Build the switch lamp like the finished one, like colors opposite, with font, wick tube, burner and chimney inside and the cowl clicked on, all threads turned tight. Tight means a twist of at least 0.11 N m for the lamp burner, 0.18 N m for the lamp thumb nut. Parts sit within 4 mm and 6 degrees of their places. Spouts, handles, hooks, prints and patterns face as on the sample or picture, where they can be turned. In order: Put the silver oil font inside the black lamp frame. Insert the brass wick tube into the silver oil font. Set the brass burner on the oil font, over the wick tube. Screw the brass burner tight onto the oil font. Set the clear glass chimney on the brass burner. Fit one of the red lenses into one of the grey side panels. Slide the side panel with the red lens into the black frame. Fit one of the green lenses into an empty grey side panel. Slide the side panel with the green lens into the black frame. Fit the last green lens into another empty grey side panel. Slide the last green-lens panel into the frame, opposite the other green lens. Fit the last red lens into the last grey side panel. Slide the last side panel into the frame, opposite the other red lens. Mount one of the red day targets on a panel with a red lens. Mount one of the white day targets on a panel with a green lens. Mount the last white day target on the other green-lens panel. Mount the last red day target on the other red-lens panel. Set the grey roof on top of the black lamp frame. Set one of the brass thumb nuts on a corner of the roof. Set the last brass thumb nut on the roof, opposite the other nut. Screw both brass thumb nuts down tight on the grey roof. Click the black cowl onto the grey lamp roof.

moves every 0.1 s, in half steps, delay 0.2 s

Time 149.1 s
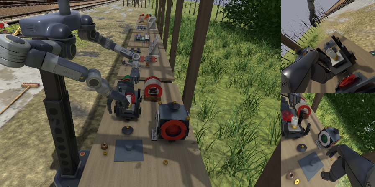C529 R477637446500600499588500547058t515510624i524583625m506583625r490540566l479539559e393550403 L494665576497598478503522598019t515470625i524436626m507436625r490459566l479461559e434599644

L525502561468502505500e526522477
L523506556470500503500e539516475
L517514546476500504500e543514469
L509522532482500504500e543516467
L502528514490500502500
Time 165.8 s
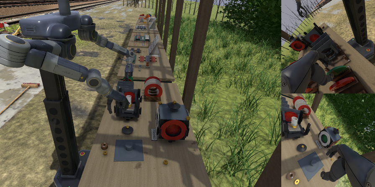C529 R477637447500600499588500547058t515510624i524583625m506583625r490540566l479539559e393550403 L478682644500600496503504600027t515474624i524432625m506432625r490460566l478461560e421596648

L498520498t500497500i500504500m500505500
L498510500t500497500i500504500m500505500
L498504500t500497500i500504500m500505500
Lt500497500i500504500m500505500
Lt499497500i500504500m500505500
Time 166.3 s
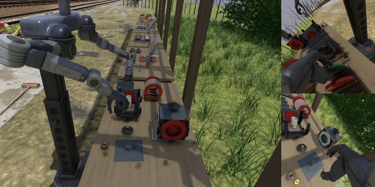C529 R478637447500600499588500547058t515510624i524583625m506583625r490540566l479539559e393550403 L478688644500600497502503600015t515469624i524439625m506440625r490460566l478461560e423600646

Lt499497500i500505500m500505500
Lt500496500i500505500m500505500
Lt500501500i500505500m500500499
Lt500498500i500501500m500502499
L498498500t502476490i497510495m499513493r500500499l501499498
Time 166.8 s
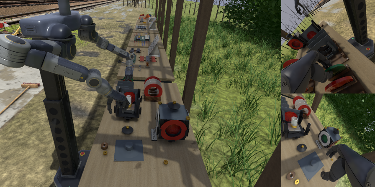C529 R478637446500600499588500547058t515510624i524583625m506583625r490540566l479539559e393550403 L478689644500600497502503600006t515466624i524445625m506446626r490460566l478461560e423600646

L498490500t506455475i495520489m498523486r500500497
L498480500t510446459i493528483m497529479l501500497
L498472500r500500497l501500497e492480510
L496468500i494528483m497530479r500500497e492478512
L498478502m497530478r500500497l501500498
